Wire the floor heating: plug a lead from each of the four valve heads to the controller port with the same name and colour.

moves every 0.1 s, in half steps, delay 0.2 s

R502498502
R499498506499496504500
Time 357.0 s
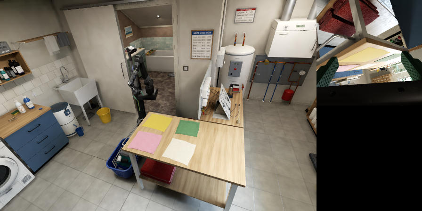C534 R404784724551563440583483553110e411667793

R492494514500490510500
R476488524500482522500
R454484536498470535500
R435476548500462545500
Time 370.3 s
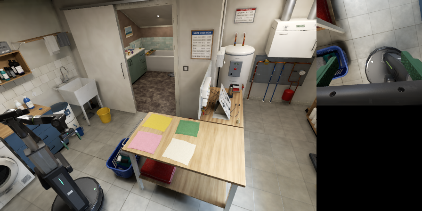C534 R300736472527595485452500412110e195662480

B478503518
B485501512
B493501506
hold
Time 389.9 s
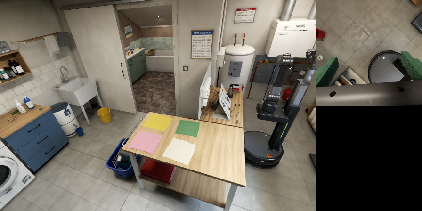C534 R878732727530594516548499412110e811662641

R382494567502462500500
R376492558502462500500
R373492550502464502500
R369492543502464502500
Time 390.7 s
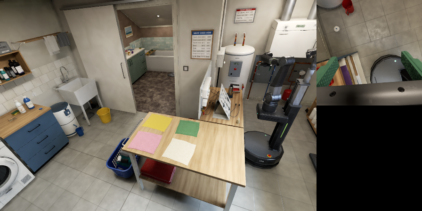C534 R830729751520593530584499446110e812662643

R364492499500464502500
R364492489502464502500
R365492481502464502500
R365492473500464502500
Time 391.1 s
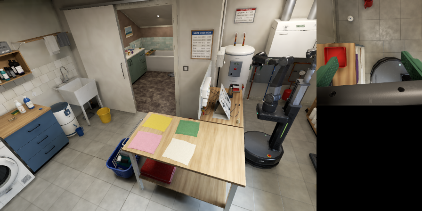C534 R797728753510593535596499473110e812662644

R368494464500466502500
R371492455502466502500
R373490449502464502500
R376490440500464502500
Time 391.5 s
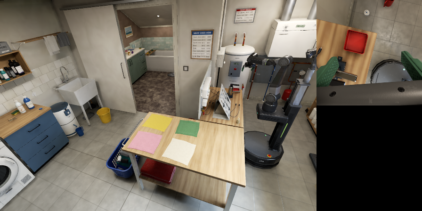C534 R772726748503593537600499495110e811662645

R381492433500464502500
R385492424500466502500
R391490419502466502500
R396490413503466504500
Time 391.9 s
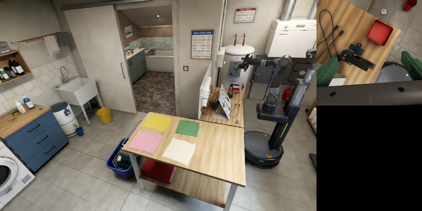C534 R746725736493592538598499521110e810662645

R400490406501464504500
R408490400500464502500
R413490395500466502500
R420488390500466502500
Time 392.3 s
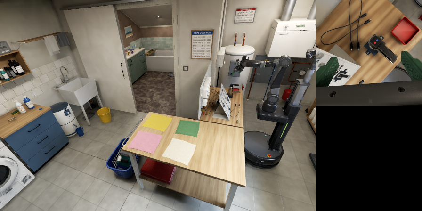C534 R721722716481591536588499547110e809662645

R426488387500466502500
R433488382501466504500
R440486378501468504500
R448484375501468504500
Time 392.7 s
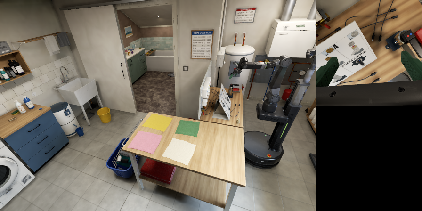C534 R706720695474591532576499565110e807662644

R452484374500468502500
R459482371500466502500
R466480372501468504500
R471478379499470506500
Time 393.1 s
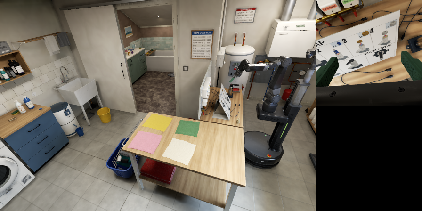C534 R694717669465590526559499581110e805662643

R476476395499474506500
R487484435
hold
R500500500498498500500
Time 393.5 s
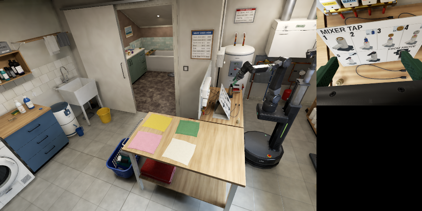C534 R687713644457588519540500592110e804662641

hold
hold
hold
hold
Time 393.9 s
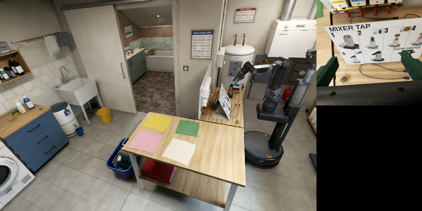C534 R686712641456588518538500593110e803662641

R502498502
R504498501
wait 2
R502500502
hold
R499494496
R491486485502496502500
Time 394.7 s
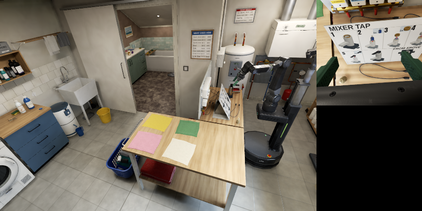C534 R687712641456588517538500593110e804662641

R489486482503496504500
R494492489
hold
hold
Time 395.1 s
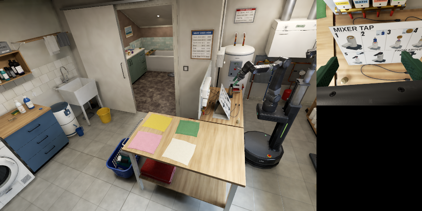C534 R685710638455587518536500593110e802662640

hold
R496488511500498500500
R488478524498494502500
R473476545495478505500
R460476560493462507460
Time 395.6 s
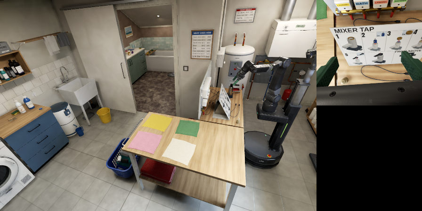C534 R684708639454587517535500594110e802662640

R455490567491452508460
R456508564489446508460
R461524557487442506460
R464532553485438507466
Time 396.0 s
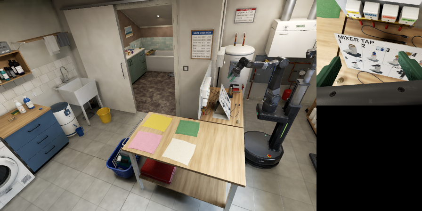C534 R676706652448586498507507600089e799663642

R470542548483436505500
R473548543482434503500
R479556540482432501500
R482564538484432499500
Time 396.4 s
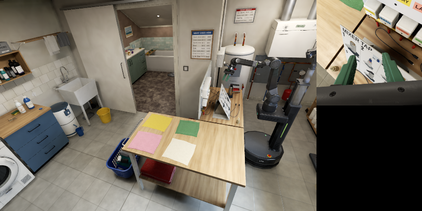C534 R668713663454581464462518591044e785665648

R486574537483434497500
R489584532483436495500
R496592521487446494500
R503590506491460493500
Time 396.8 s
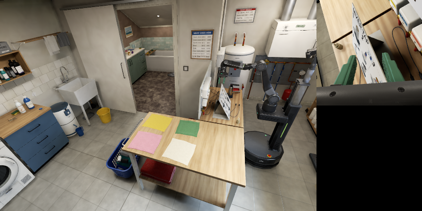C534 R664728671480575437424529558044e762676662

R510566490495478497500
R512542486
R508516488
hold
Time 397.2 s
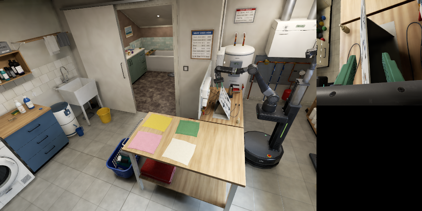C534 R665746672499572430413534536044e747687668

hold
hold
hold
hold
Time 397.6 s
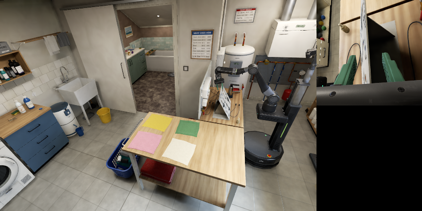C534 R665746671499572430413534536044e747687668

R504498497
hold
hold
R502498500
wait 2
R503506491499500494500
R503516481496500489500
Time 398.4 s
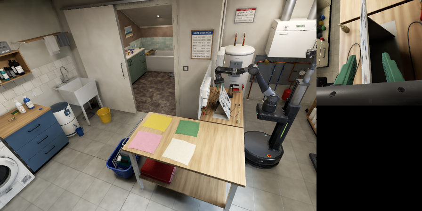C534 R665746671499572430413534536044e747687668

R504522475494500487500
R507522472493500485500
R508520474496500487500
R506516479496500489500
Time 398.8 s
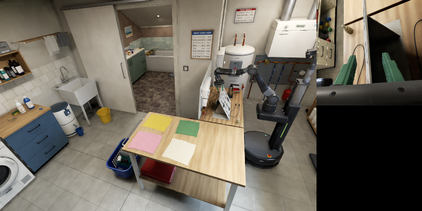C534 R665750667504569428416542535044e745688668

R506508487
hold
hold
R502498500500500500460
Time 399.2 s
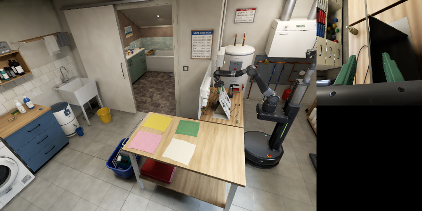C534 R666753663509567426419548534044e743690667

R502498500500500500460
R502498500500500500460
hold
R502498500500500500460
R502498500500500500479
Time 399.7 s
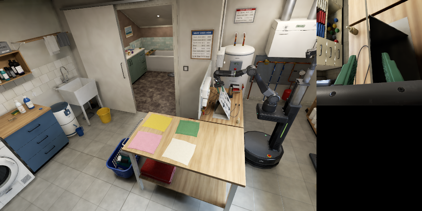C534 R666753663509567426419549534032e743690667

hold
hold
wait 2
R502490498500500502500
R503480495501500504500
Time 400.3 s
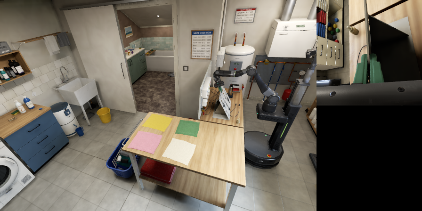C534 R666753663510567426420549534003e743690667

R509462484503500506500
R515452469504500510500
R518450440505500515500
R518460414507500517500
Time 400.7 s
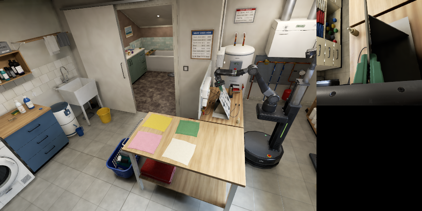C534 R667746660506569428417544535003e748685664

R500474396506502511500
R477488390503502506500
R461496389500504502500
R456498388498506500500
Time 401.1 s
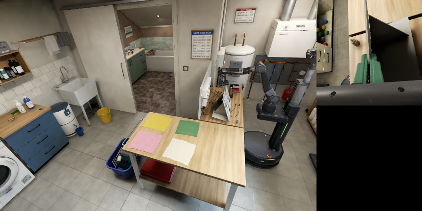C534 R667741639498572431414534538003e755678653

R458496387498506500500
R458496387500506500500
R456496388500508500500
R454496388498508500500
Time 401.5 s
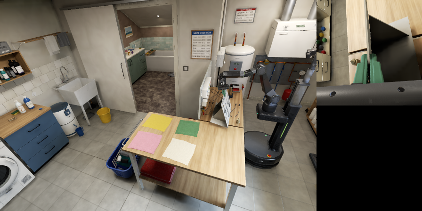C534 R657741615495572431416534542003e751680643

R457496390498508500500
R457496390498508500500
R457496390498508500500
R457496390500506500500
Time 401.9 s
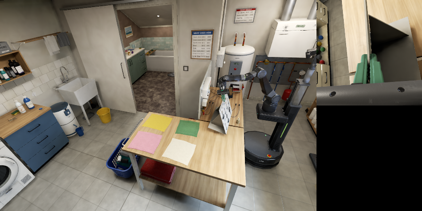C534 R646741591491572431418534547003e745686633

R457496390500506500500
R457496390498506500500
R459496389496506501500
R463498391498506500500
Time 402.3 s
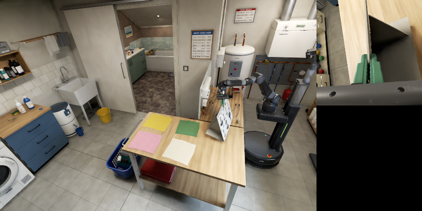C534 R637741569489573432420534550003e739693624

R489504390495504497500
R520510393492504491500
R548518402487502486500
R558526415487500482500
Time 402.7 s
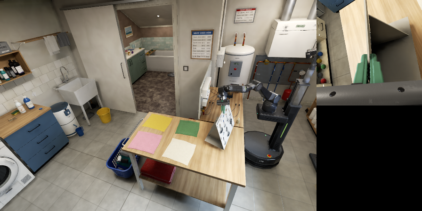C534 R633743542488571431424538552003e731708608

R552534438491500485500
R542536460
R527528481
R515520493500500500531
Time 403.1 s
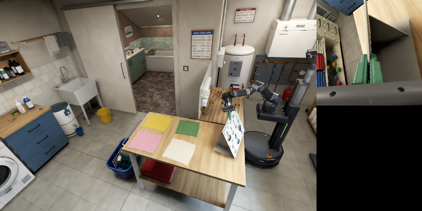C534 R642749528494567426428548550003e734706604

R504510499
hold
hold
hold
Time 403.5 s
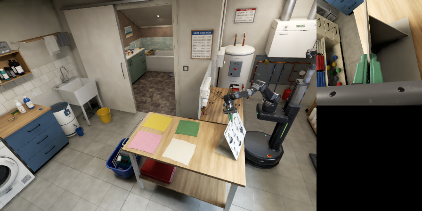C534 R644752527493567426428548550003e736704603

R503498504500500500500
hold
hold
hold
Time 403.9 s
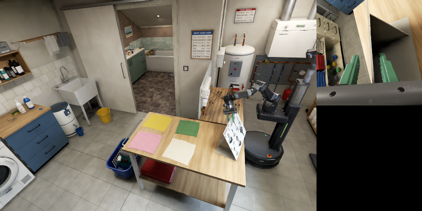C534 R644753526494567426428548550034e736705603

hold
R504496501
R503490506
R498478514
R493456530
R488430547
R501422567500502500493
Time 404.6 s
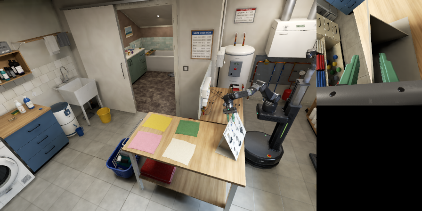C534 R644752528494567426428548550034e736704603

R528436589502508500500
R552460603506520501500
R566482610510532500500
R572502611516542497500
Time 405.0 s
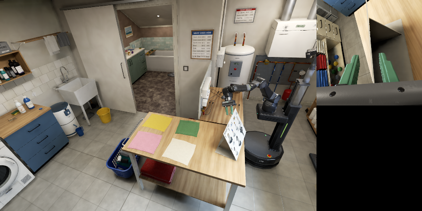C534 R644738541492567427430548552034e740696611

R572514611517550495500
R572520609519556493500
R570526610519560491500
R567530608518564489500
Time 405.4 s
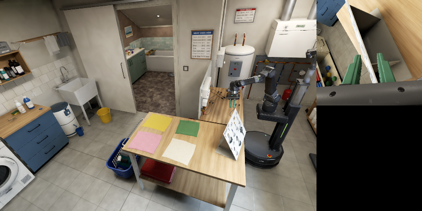C534 R660738568470575441453543577027e770672626

R567534604516566487500
R566536598514566487500
R563538595514568489500
R561540593512568490500
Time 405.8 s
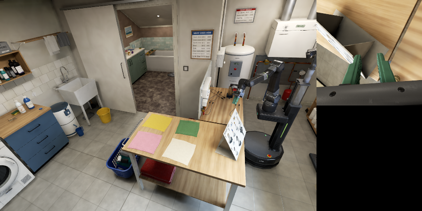C534 R673744588457583464492536593027e784666631

R560540591510570490500
R560544591511572492500
R562546591511572492500
R562550591511574492500
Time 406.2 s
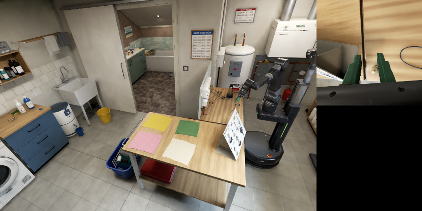C534 R687752608453588494540527587027e795663635

R562552591513574494500
R564556590513574492500
R568560590513574492500
R570566589513574492500
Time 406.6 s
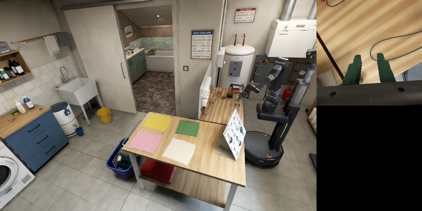C534 R702764629466590528584517551027e796663635

R573570591514572489500
R572576589512568488500
R570582585508564488500
R564582576506556489500
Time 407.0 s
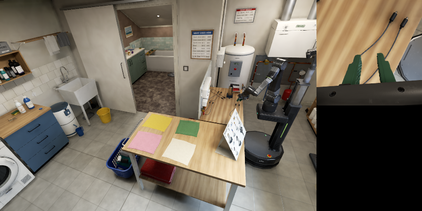C534 R716777646489588546599509508027e789665634

R556580567503546491500
R541568552501534494500
R526548534499522496500
R513526518500510498500
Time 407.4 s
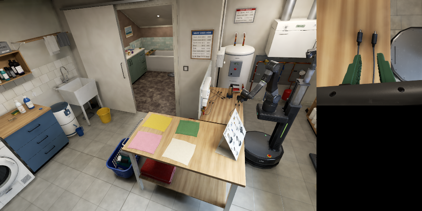C534 R731796664518586548593501464027e770671634

R507510507500504500500
hold
hold
hold
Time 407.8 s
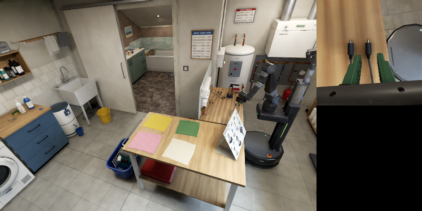C534 R733801667523586546590500457027e766672635

R503512506500504500500
R504524513500508500500
R507532517500508500500
R509536519500506500500
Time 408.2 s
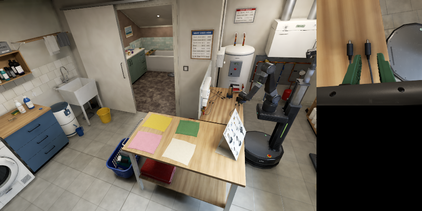C534 R733804669524586546589500454027e763674635

R509532517
R506524513
R506516509
R505510505
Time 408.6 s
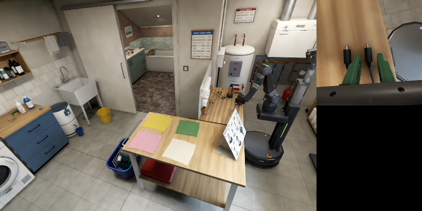C534 R735810672525586545588499452027e758677636

hold
R502500502
R502498502500500500473
hold
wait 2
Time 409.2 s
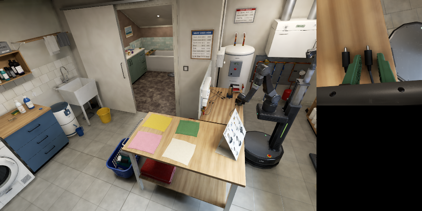C534 R735812673525586545588500452027e755678637

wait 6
R502500502
hold
hold
R500486500
